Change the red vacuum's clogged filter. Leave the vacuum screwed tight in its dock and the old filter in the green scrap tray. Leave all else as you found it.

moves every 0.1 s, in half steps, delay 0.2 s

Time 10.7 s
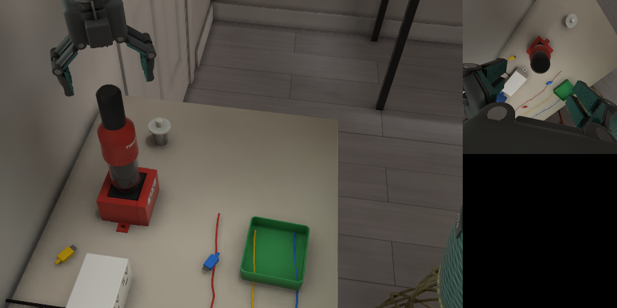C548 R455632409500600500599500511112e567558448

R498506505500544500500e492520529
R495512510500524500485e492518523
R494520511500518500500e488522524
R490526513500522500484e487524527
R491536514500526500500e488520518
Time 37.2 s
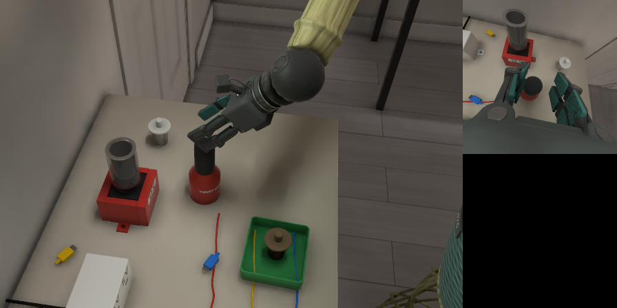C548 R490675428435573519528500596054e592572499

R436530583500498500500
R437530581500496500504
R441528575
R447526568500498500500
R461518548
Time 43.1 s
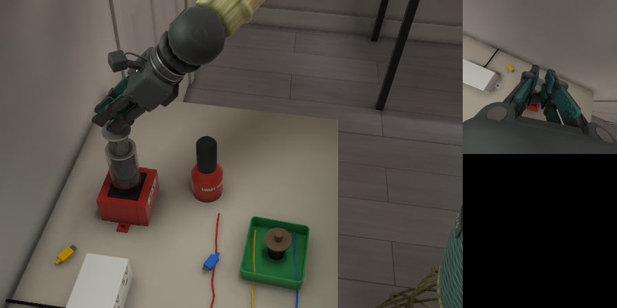C548 R451660413432573499499500600014e577570482

R502538499
R502526499
hold
R500504500
hold
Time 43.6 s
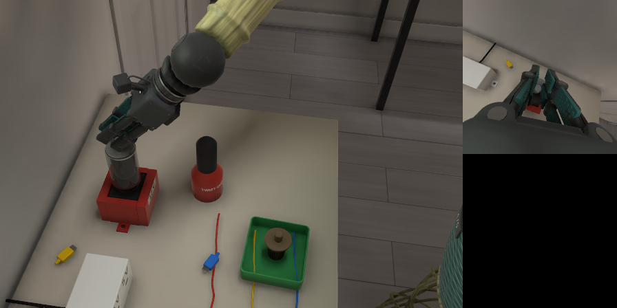C548 R451668413432573499499500600014e574573483

hold
R500504500500500500526
hold
hold
hold
R499490498
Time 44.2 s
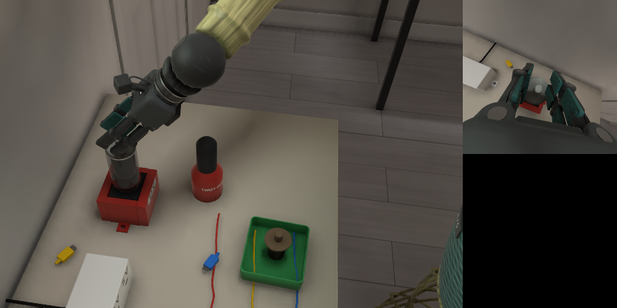C548 R451668413432573499499501600040e574573483

R499474498
R507464502503496497504
R523466504506488489500
R537482507508482482510
R545500510508476477500
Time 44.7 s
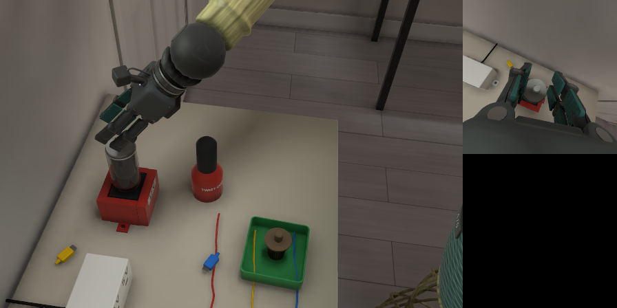C548 R453662413434575498496498600044e577570483

R547514511509474475506
R547520511509474475500
R549520511509474475505
R551518510509472475500
R549518511509472473506
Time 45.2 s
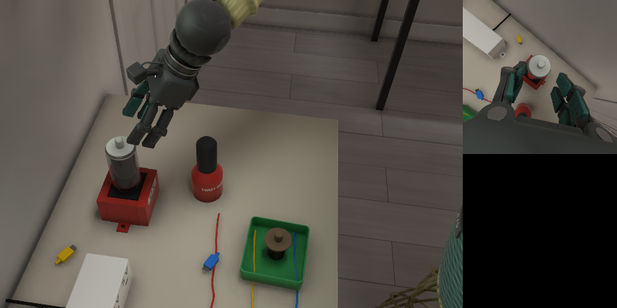C548 R466665416453588493472493596064e582574492

R549518511509474473500
R549518511511474474506
R549518511511474474500
R550520513511474474506
R550520513509474475500
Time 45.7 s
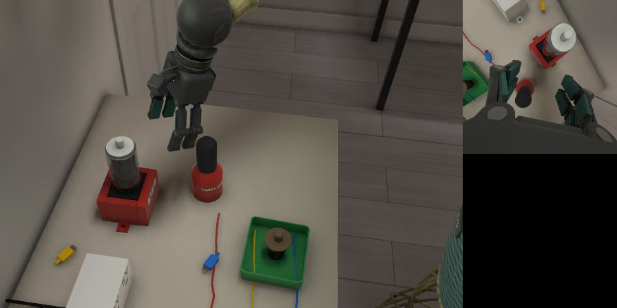C548 R479670419476597493448493585076e582579497

R547518511509474475505
R542516509510478477500
R533512506508482482500
R522508506506488487500
R512504504503492492500
